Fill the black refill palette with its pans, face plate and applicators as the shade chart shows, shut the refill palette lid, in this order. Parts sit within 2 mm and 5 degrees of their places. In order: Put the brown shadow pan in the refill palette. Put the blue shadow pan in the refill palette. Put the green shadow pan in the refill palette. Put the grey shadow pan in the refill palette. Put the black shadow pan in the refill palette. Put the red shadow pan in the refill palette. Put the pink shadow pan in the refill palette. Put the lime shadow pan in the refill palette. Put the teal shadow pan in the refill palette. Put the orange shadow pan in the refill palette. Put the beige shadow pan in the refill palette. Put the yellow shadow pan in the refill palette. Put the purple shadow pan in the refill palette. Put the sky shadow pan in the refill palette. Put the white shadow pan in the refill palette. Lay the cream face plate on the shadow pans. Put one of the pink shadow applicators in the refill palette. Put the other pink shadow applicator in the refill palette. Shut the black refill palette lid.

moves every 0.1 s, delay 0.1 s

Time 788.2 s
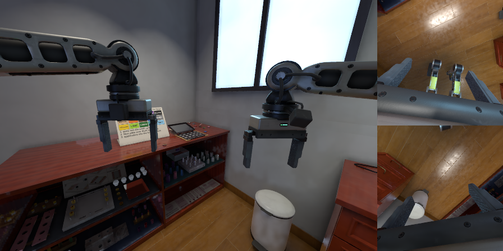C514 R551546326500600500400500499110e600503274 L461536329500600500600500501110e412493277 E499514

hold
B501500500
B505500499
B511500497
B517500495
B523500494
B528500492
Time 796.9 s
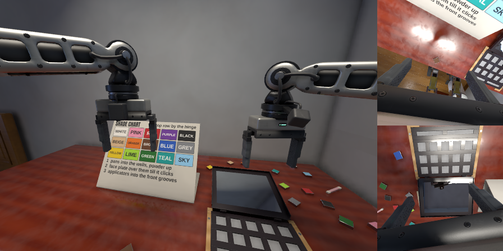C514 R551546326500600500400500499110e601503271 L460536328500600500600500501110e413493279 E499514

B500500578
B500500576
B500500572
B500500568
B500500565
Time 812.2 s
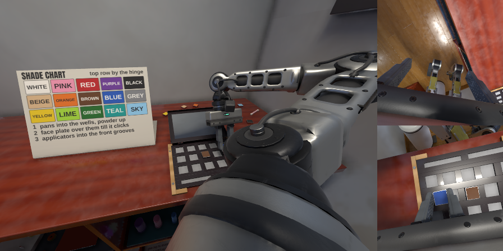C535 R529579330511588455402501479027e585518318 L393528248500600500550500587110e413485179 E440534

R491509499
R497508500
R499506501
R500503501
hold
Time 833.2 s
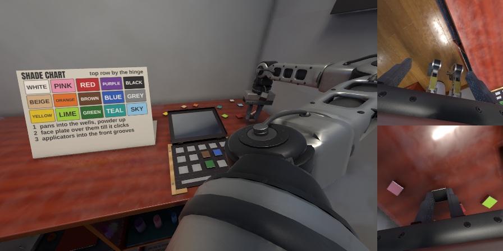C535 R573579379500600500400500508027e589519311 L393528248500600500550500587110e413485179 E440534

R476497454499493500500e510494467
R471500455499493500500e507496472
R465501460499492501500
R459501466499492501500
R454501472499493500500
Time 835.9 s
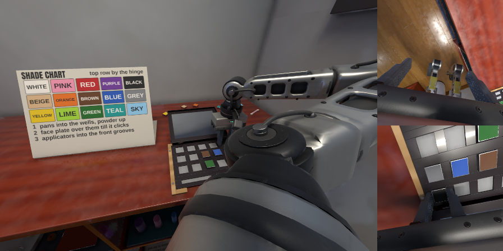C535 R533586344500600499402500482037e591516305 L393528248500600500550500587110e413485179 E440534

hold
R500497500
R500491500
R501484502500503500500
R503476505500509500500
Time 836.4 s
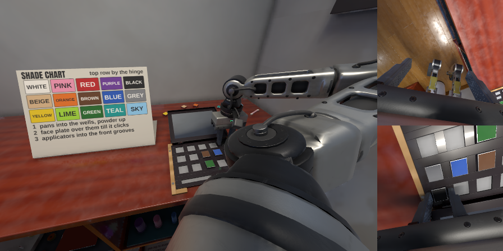C535 R533584344500600499402500482033e591516304 L393528248500600500550500587110e413485179 E440534

R507474512500516500527
R513478521500521500500
R518485530500524500500
R521492535500527500500
R523497537500528500500e495499512
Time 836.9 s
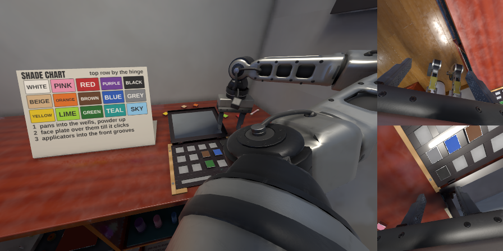C535 R539573353500600499401500513060e590513304 L393528248500600500550500587110e413485179 E440534

R524499538501528499500e495501513
R524500538501528499500
R523500538501529500500
R523501538501529500500
R524501538500528499500
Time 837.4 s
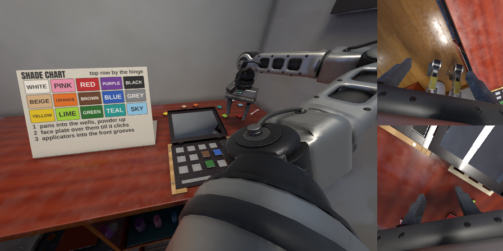C535 R552572374500600499422500563060e587512311 L393528248500600500550500587110e413485179 E440534

R524502538500528499500
R523505538501528500500
R520510533501526500500
R515515525501522499500
R509517516501516499500
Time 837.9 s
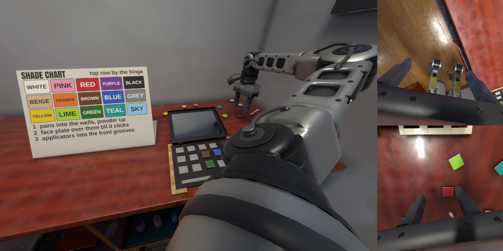C535 R564574394499600499465500594060e580515324 L393528248500600500550500587110e413485179 E440534

R504516507501509499500
R501511502500504499500
hold
R500501500
hold
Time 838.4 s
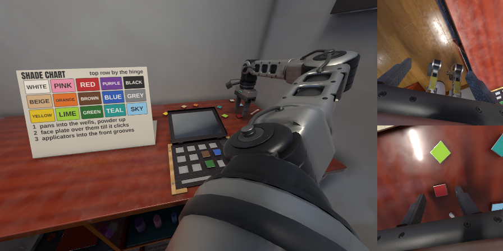C535 R566581398500600499481501598060e577517328 L393528248500600500550500587110e413485179 E440534

hold
R501504500500500500482
R502508500
R501511501
R501512501
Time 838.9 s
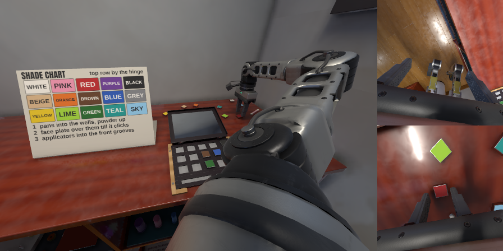C535 R567583398501600500481501598042e577518328 L393528248500600500550500587110e413485179 E440534

R500510501
R500507500
Re502504499
hold
hold
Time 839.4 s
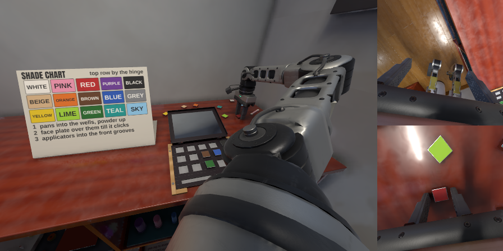C535 R567587399500600500481500598042e577520328 L393528248500600500550500587110e413485179 E440534

hold
R500500500500500500460
R500500500501500500460
R500500500501501500462
hold
hold
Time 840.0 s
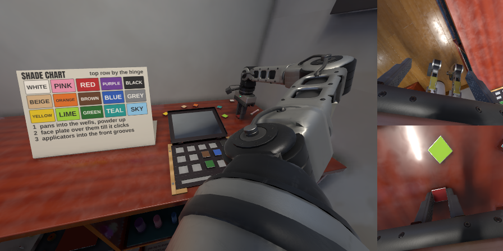C535 R567587398500600500481500598027e578520328 L393528248500600500550500587110e413485179 E440534

hold
R500494500
R499487500500499500500
R498478498499494500500
R494472494499489500500
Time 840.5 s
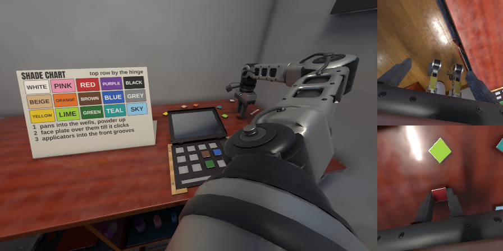C535 R567583398500600500480500598027e578519328 L393528248500600500550500587110e413485179 E440534

R486472485500484500500
R477478476500479500500
R471487469500476500500
R467494465499475501500
R464498463499474501500e510499484
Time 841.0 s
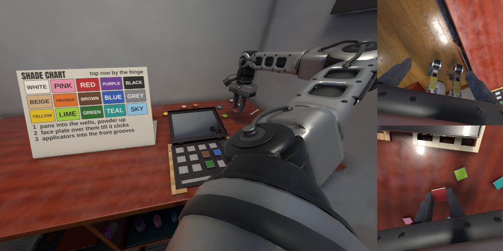C535 R556572387501600501446500584027e582513321 L393528248500600500550500587110e413485179 E440534

R464500463499474500500
R464501463500474500500
R464500462499474501500
R464500462499474501500
R464501463499474501500
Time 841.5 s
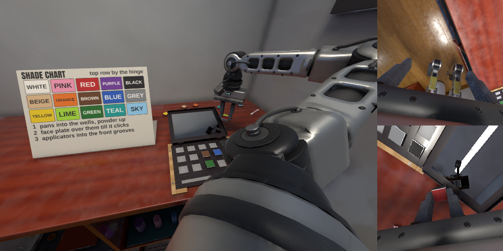C535 R536571366501600500412500548027e585512314 L393528248500600500550500587110e413485179 E440534

R464501463499474500500
R464502463500475500500e497508510
R466506464500475501500
R469510468499476501500
R476518476499479500500
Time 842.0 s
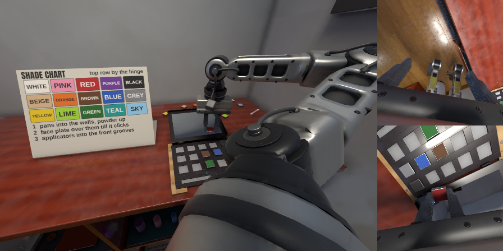C535 R517573346500600501400500501027e584514317 L393528248500600500550500587110e413485179 E440534

R485524484499483500500
R493521492500490501500
R497515498
R499510500500500500500
R500506500
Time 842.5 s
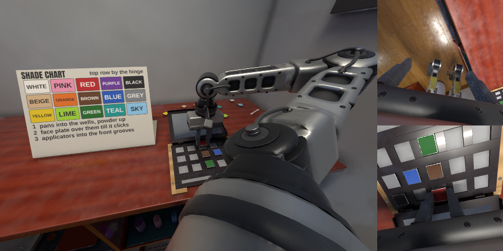C535 R512583340500600501402500480027e581516323 L393528248500600500550500587110e413485179 E440534

R500503501
hold
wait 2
R501500500
R501501500
R500503499
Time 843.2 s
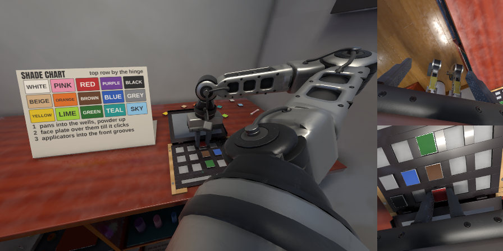C535 R512584341500600500402500481027e581516323 L393528248500600500550500587110e413485179 E440534

R500504499
R500503500
R500503500
hold
hold
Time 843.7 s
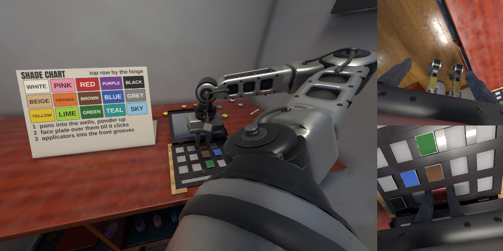C535 R512586340500600500402500481027e580516324 L393528248500600500550500587110e413485179 E440534

R500500500500500500510
R500500500500500500506
hold
hold
hold
R500495500
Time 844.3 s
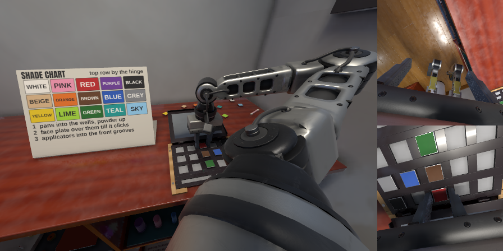C535 R512586340500600500402500481033e580516324 L393528248500600500550500587110e413485179 E440534

R502489500
R513484501500504500500
R525483503500509500527
R537488504500514500500
R546494504500518500500e521492453
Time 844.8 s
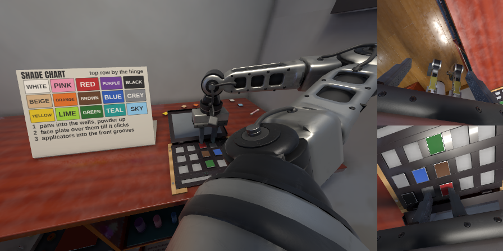C535 R517580341500600501401500487044e584514317 L393528248500600500550500587110e413485179 E440534

R549497505500520500500e519496453
R549499505500519500500
R544500506500517500500
R538500507500515499500e508512477
R537500509500514499500e514544484
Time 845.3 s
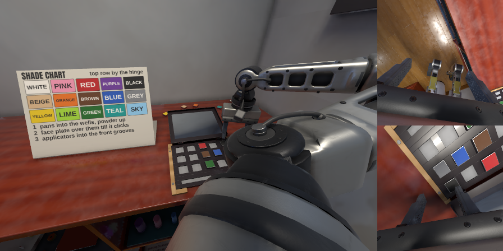C535 R543578344499600501402499522060e593512293 L393528248500600500550500587110e413485179 E440534

R540500513500516500500e513568492
R543500516500518500500e506569498 Le500500500
R544500519499519499500e501543502
R545500522499520499500e499514505
R544500525500520499500e499498507
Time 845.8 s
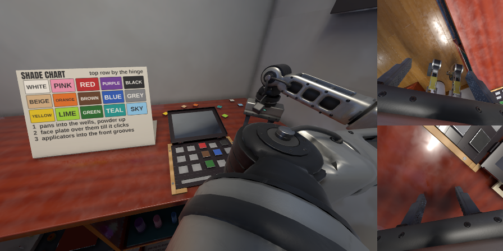C535 R565578351499600500414499551060e598538288 L393527248500600500550500587110e413485179 E440534

R542500528500520499500e498495513
R541500530500520499500e497495518
R540500530501519499500e496496521
R536500527501517498500
R530502523501514499500
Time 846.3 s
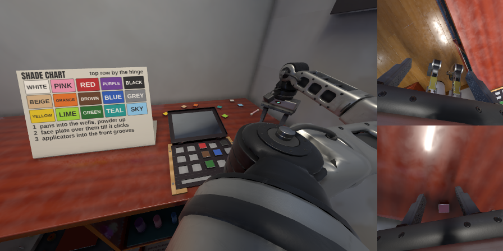C535 R588579365499600499439500579060e596538295 L393528248500600500550500587110e413485179 E440534

R520505516501509499500
R510505509500504499500
R503503505
R500500502501501499500
hold
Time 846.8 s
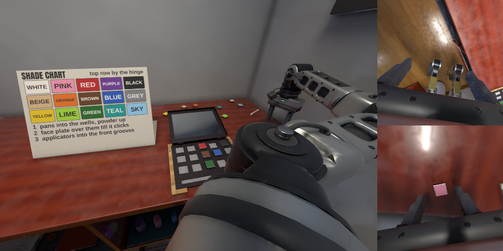C535 R598581373500600499451500587060e595537302 L393528248500600500550500587110e413485179 E440534

hold
R500504501500500500482
R501509501
R501512500
R500512500
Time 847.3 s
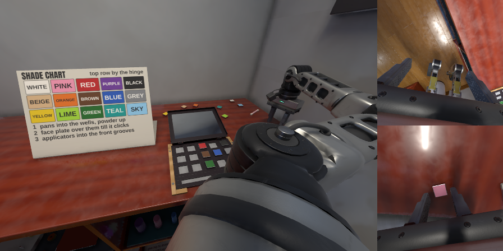C535 R598583373500600500452500588042e595537301 L393528248500600500550500587110e413485179 E440534

R500509500
R500506500
R500503500
hold
hold
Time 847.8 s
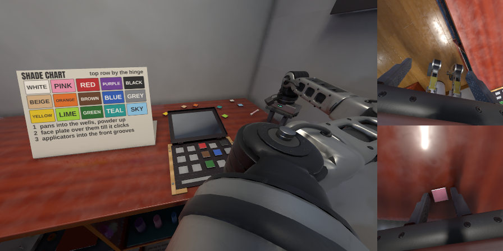C535 R598587373500600500452500588042e595539301 L393528248500600500550500587110e413485179 E440534

R500500500500500500460
R500500500500500500460
R500500500500500500466
hold
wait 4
R500495500
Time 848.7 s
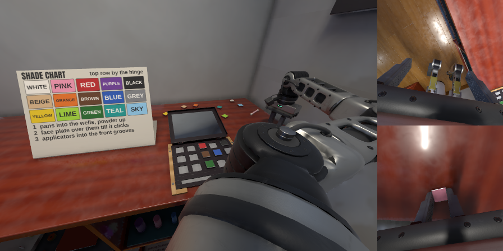C535 R598587373500600500452500588027e595539301 L393528248500600500550500587110e413485179 E440534

R499488499500501500500e500499500
R491482495500506500500e501498498
R482480488500512500500e503497490
R471484480500518500500e504500486
R462491475500524501500
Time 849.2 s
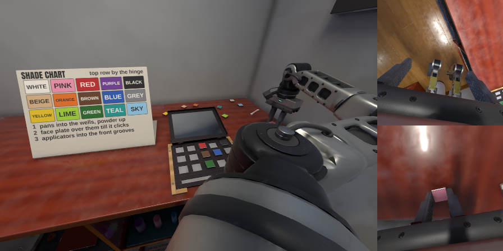C535 R593579369501600500464500593027e595537299 L393528248500600500550500587110e413485179 E440534

R458497473500526501500e504497482
R457499472499527501500e504489482
R456500472499527501500e502492488
R455501474500527501500
R453501477500526501500
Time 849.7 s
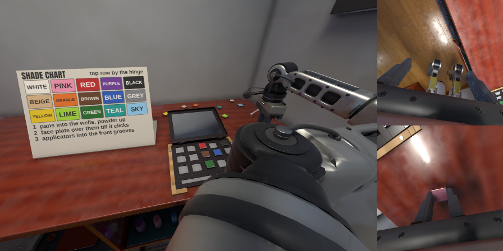C535 R569577354501600500513500599027e597535290 L393528248500600500550500587110e413485179 E440534

R452500478500526501500
R451500481500527501500e497498515
R450500484499527501500e496498523
R449501487499527500500e493495533
R449501489500527500500e488492539
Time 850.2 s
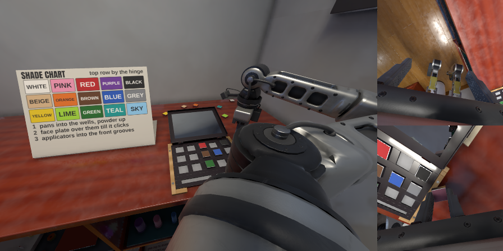C535 R543577344501600500559499581027e597533295 L393528248500600500550500587110e413485179 E440534

R449500492500527501500e484492543
R448500493500527501500e479496548
R448501494500527501500e471496551
R449502495500526501500e466500550
R455505495500524500500
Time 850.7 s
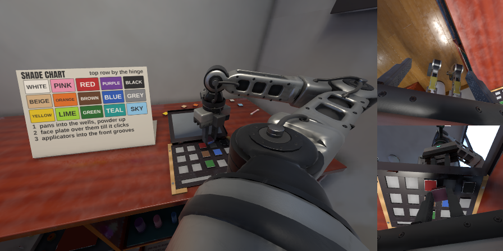C535 R515578340501600500591499542027e586530320 L393528248500600500550500587110e413485179 E440534

R463509496500521500500
R477511498500512501500
R491511499500504501500
R498509500
R500506500
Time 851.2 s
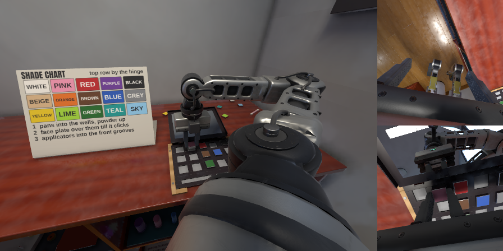C535 R501583338500600500598500519027e573531335 L393528248500600500550500587110e413485179 E440534

R500503500
hold
hold
R500501501
hold
R500503500
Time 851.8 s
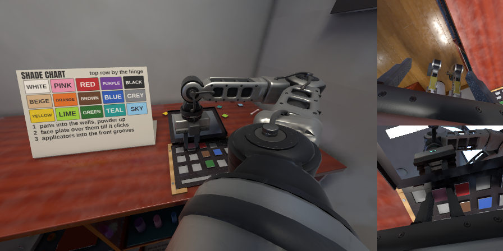C535 R501584338500600500598500519027e573531335 L393528248500600500550500587110e413485179 E440534

R500504500
R500503500
R500502500
hold
hold
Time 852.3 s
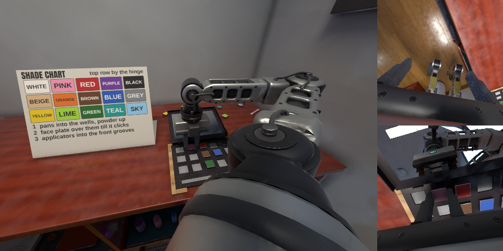C535 R501586338500600500598500519027e573531335 L393528248500600500550500587110e413485179 E440534

R501501500500500500510
R501501500500500500506
hold
hold
R499499500
R499493500
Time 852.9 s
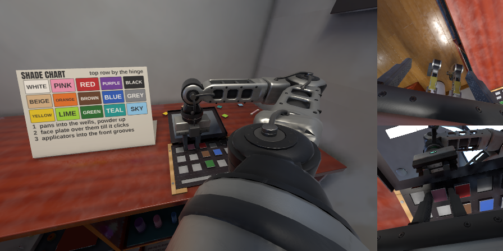C535 R501586338500600500598500519033e573531335 L393528248500600500550500587110e413485179 E440534

R500486501
R501474502502498500500
R504464504504495501527
R509463511505494501500
R515468520505494501500e509502492
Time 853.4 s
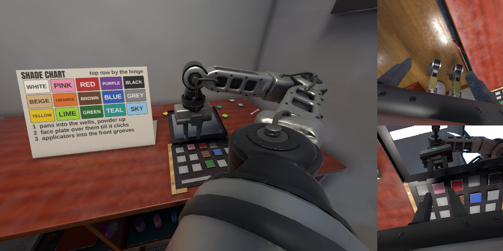C535 R502573340499600504597500524047e573531334 L393528248500600500550500587110e413485179 E440534

R520478529506493502500e515504486
R525488535507492502500
R529495540507492502500
R532498543507492503500
R533500544508491503500e516504478
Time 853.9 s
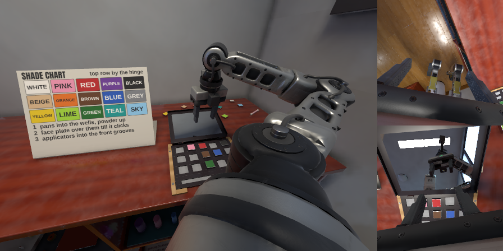C535 R515565358494599515593500537060e582532326 L393528248500600500550500587110e413485179 E440534

R532500544508491503500e512507483
R532500544508492503500e509505486
R532500544508492504500e506505491
R531501544507491504500e503506495
R531503544507491504500e501505498
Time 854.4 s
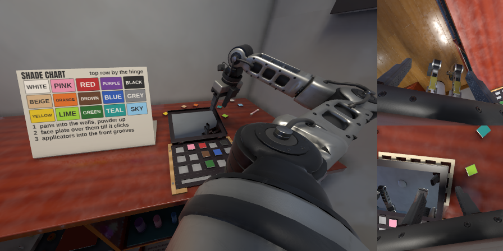C535 R533564382483595527586500552060e588534317 L393528248500600500550500587110e413485179 E440534

R528508540507492504500e499506501
R524515534506493504500e499509501
R517525524506494504500
R509531515505494503500
R503526507504496502500
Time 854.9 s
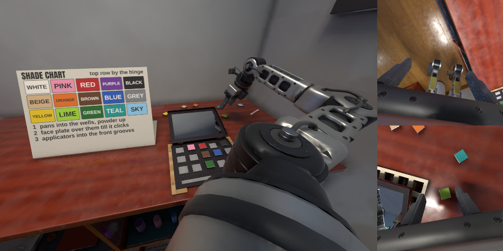C535 R546573400472590533577500563060e588539316 L393528248500600500550500587110e413485179 E440534

R500517502502498501500
R500508499
hold
hold
hold
R500504500500500500482
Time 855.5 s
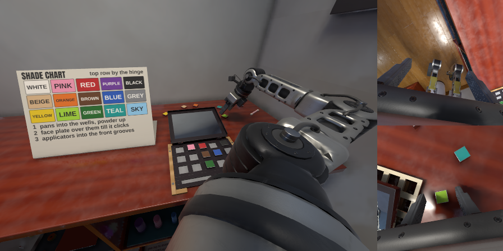C535 R547580401470589535575500566060e589541315 L393528248500600500550500587110e413485179 E440534

R500508500
R500511500
R500512500
R500510500
R500507500e500505499
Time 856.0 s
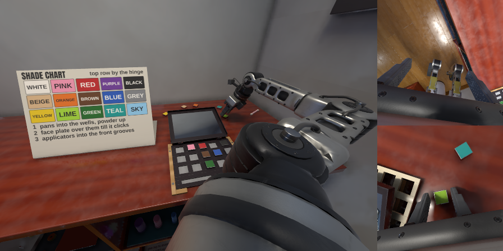C535 R547584400470589535575500566042e589541314 L393528248500600500550500587110e413485179 E440534

hold
hold
hold
R500500500500500500460
R500500500500500500460
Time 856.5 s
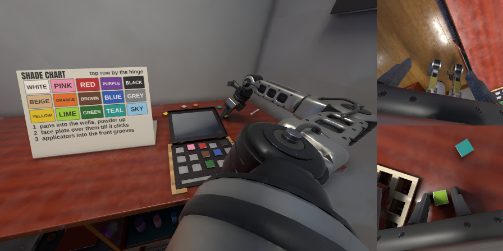C535 R547586400470589535575500566041e589542314 L393528248500600500550500587110e413485179 E440534

R500500500500500500472
hold
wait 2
R500494500
R500487500500499500500
R499479497500494500500
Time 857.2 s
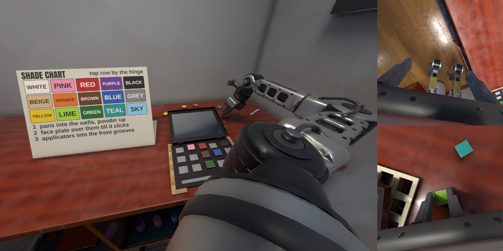C535 R547584400470589535575500566027e589542314 L393528248500600500550500587110e413485179 E440534

R498475492500487500500
R497477485500481500500
R495482477500478500500e502503496
R494487470499475500500e503506493
R493492465499473500500
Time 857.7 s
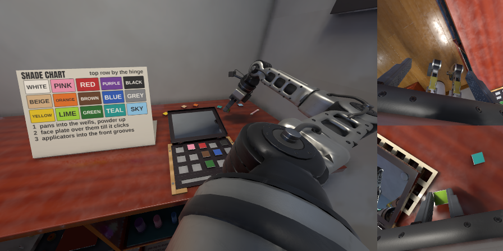C535 R545573392461589524552499586027e589541313 L393528248500600500550500587110e413485179 E440534

R493497462500472500500
R493500462500472500500
R492500462499471500500e503505492
R491500461499471500500e502505494
R489500462499471500500e502505494
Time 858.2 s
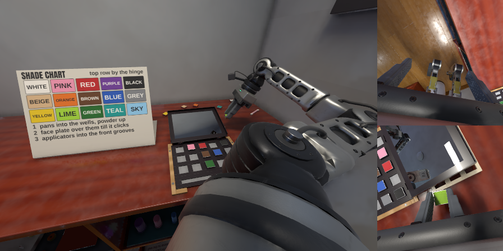C535 R541571372454589501500499600027e592543308 L393528248500600500550500587110e413485179 E440534

R487500462499472500500e501501497
R486501463499472500500e502492497
R484501464499471500500e502488499
R482500465500471500500e500484503
R481500466500472500500e499486505
